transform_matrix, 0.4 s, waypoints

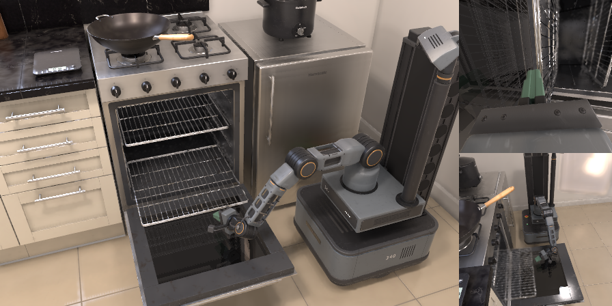R 660 -107 310, 32 -90 -28, 10 -26 96, 0. Camera 1046 1204 1584, -26 -78 -57, -95 32 -1
matrix: 0.941 0.097 0.324 0.660 0.339 -0.263 -0.904 -0.107 -0.002 0.960 -0.280 0.310; gripper: 0.000

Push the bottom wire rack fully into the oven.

matrix: 0.941 0.097 0.325 0.660 0.339 -0.263 -0.903 -0.143 -0.002 0.960 -0.281 0.310
